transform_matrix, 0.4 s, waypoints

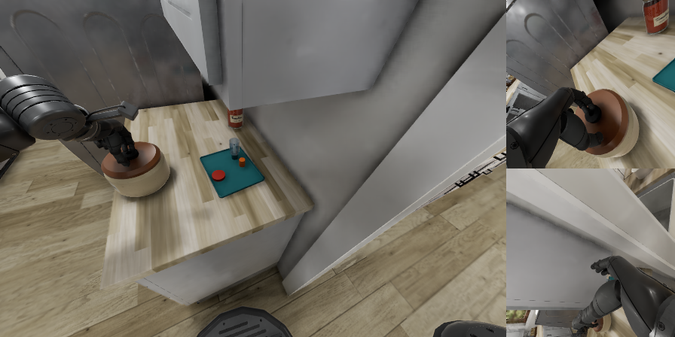R 245 -192 541, 79 61 -2, 56 -74 -37, 96, tips 15 -12 123, 21 106 124, 4 106 125, -13 107 122, -28 104 102. L 607 203 135, 5 0 -100, -100 -8 -5, 46, tips 16 -15 125, 24 -77 124, 6 -77 124, -10 -40 66, -21 -39 59. Base. Camera 176 -25 462, 66 -22 -72, -26 -96 5
right matrix: 0.239 0.558 0.795 0.245 -0.284 -0.742 0.607 -0.192 0.928 -0.371 -0.019 0.541; gripper: 0.096; thumb: 0.015 -0.012 0.123; index: 0.021 0.106 0.124; middle: 0.004 0.106 0.125; ring: -0.013 0.107 0.122; little: -0.028 0.104 0.102
left matrix: 0.078 -0.996 0.048 0.607 -0.997 -0.078 -0.001 0.203 0.005 -0.047 -0.999 0.135; gripper: 0.046; thumb: 0.016 -0.015 0.125; index: 0.024 -0.077 0.124; middle: 0.006 -0.077 0.124; ring: -0.010 -0.040 0.066; little: -0.021 -0.039 0.059
base: 0.000 0.000 0.000

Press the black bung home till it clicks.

right matrix: 0.241 0.557 0.795 0.247 -0.283 -0.743 0.607 -0.192 0.928 -0.372 -0.022 0.541
left matrix: 0.081 -0.997 0.004 0.605 -0.997 -0.081 0.004 0.204 -0.003 -0.005 -1.000 0.119; gripper: 0.050; index: 0.023 -0.080 0.126; middle: 0.007 -0.080 0.127; ring: -0.010 -0.041 0.066
base: 0.000 0.000 -0.001
